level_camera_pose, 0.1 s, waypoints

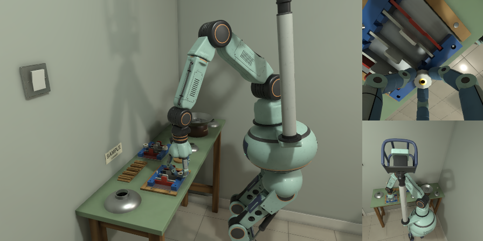R -12 587 998, 0 100 1, 99 0 -11, 22, tips 0 -19 146, 17 9 147, -16 10 146. Base. Camera 634, -1 33 94, 100 2 0
R497647499500600501599500489022t500500500i500500500m500500500 B500500500

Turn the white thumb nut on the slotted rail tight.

R497647499500600501582501442007t500510496i486492493m514493493 B499500500
